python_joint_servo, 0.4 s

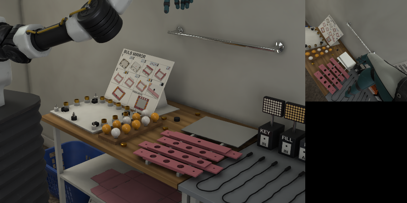R joints 39 108 89 108 -91 -1, 308 -582 607, 0 0 -100, 100 0 0, 96, tips 15 -12 123, 21 106 124, 4 106 125, -13 107 122, -28 104 102. Torso joints 399. Base. Camera -1007 -1099 779, 86 39 -34, 41 -91 -1
arm.servo_j([0.672, 1.889, 1.555, 1.887, -1.591, -0.017])
arm.gripper.move(0.096)
arm.move_thumb(0.015, -0.012, 0.123)
arm.move_index(0.021, 0.106, 0.124)
arm.move_middle(0.004, 0.106, 0.125)
arm.move_ring(-0.013, 0.107, 0.122)
arm.move_little(-0.028, 0.104, 0.102)
torso.move(0.399)
base.move(0.000, 0.000, 0.000)

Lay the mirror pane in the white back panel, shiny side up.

arm.servo_j([0.595, 1.812, 1.556, 1.766, -1.512, 0.050])
